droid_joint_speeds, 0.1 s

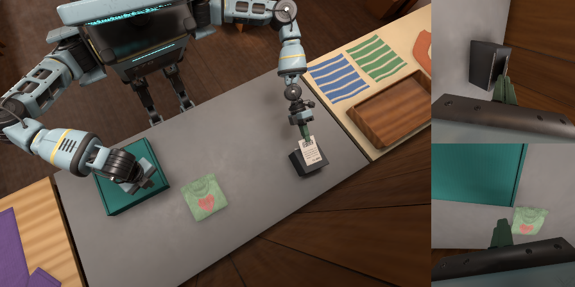R joints 146 40 -118 93 107 -69 27, 582 -231 180, 16 9 -98, -35 94 3, 0. L joints 127 60 -126 86 -13 -15 27, 712 421 110, 91 -13 -38, 38 -4 92, 0. Torso joints 373. Base. Camera 794 -101 956, -28 19 -94, 49 87 2

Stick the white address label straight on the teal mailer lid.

[0.00, 0.00, 0.00, 0.00, 0.00, 0.00, 0.00, 0.99, 0.11, -0.03, -0.08, 0.00, 0.10, 0.01, -0.04, 0.96, 0.000, 0.000, 0.000, 0.00]
